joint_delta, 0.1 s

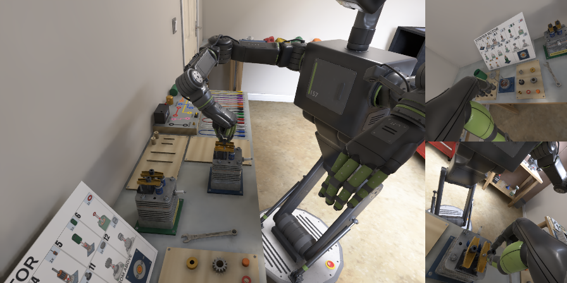R joints 96 25 -100 75 136 -87 -95, 442 -64 199, -4 2 -100, -79 61 4, 3, tips 16 34 125, 16 58 126, 7 45 63, -10 43 56, -22 42 51. L joints 55 71 -16 123 76 -102 37, 405 345 339, 0 0 -100, -100 0 0, 96, tips 15 12 123, 21 -106 124, 4 -106 125, -13 -107 122, -28 -104 102. Torso joints 444. Base. Camera 780 530 652, -36 -74 -56, -90 43 2

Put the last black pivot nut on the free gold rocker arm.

R490501499504491510498497t501510497i501490497m500500500r500500500l501499501 L498501501500501502499500 B500500500
